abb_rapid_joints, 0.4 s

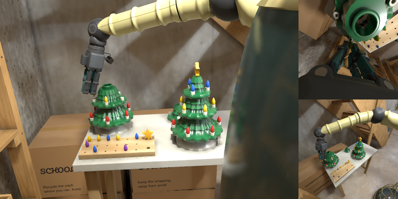R joints 106 7 61 55 -46 -67 -55, 955 106 190, 0 31 -95, -100 -2 -1, 12. Torso joints 620. Base. Camera -21 276 504, 85 -37 -36, -42 -91 -6
MoveAbsJ [105.9,6.6,60.5,54.9,-46.2,-66.7,-54.8], vmax, fine, tool0;
g_MoveTo 11.7;
Set_torso [620.4];
Set_base [0.0,0.0,0.0];

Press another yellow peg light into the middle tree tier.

MoveAbsJ [105.6,6.5,60.3,54.8,-46.3,-66.3,-54.8], vmax, fine, tool0;
g_MoveTo 0.0;
